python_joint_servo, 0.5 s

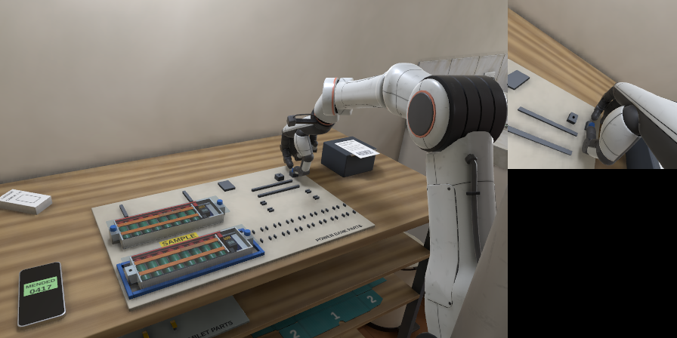R joints 4 21 87 2 42 -32, 753 3 843, 0 0 -100, 99 16 0, 6, tips 24 47 155, 25 87 157, 9 61 105, -14 57 94, -30 56 84. Torso joints 294. Base. Camera -213 385 1360, 86 -23 -45, -24 -97 4
arm.servo_j([0.070, 0.370, 1.527, 0.043, 0.727, -0.558])
arm.gripper.move(0.006)
arm.move_thumb(0.024, 0.047, 0.155)
arm.move_index(0.025, 0.087, 0.157)
arm.move_middle(0.009, 0.061, 0.105)
arm.move_ring(-0.014, 0.057, 0.094)
arm.move_little(-0.030, 0.056, 0.084)
torso.move(0.294)
base.move(0.000, 0.000, 0.000)

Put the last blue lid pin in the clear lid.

arm.servo_j([0.069, 0.371, 1.524, 0.042, 0.727, -0.557])
arm.gripper.move(0.000)
arm.move_thumb(0.024, 0.053, 0.155)
arm.move_index(0.026, 0.079, 0.157)
arm.move_middle(0.008, 0.062, 0.105)
arm.move_ring(-0.014, 0.057, 0.093)
